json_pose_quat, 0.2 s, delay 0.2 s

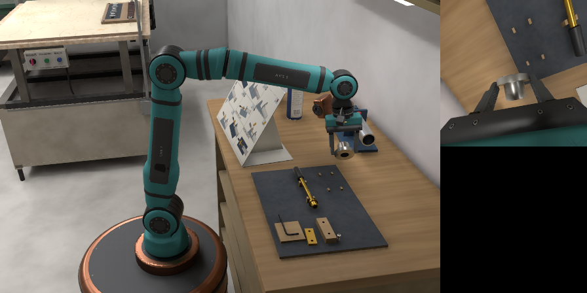R 680 -185 92, 7 -15 -99, -97 24 -10, 64. Base. Camera 94 -1432 863, 12 86 -49, 99 -15 -3
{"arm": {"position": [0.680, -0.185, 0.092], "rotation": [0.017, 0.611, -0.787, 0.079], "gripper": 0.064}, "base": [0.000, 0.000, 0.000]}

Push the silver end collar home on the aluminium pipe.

{"arm": {"position": [0.754, -0.183, 0.091], "rotation": [0.159, 0.628, -0.745, 0.158], "gripper": 0.054}}
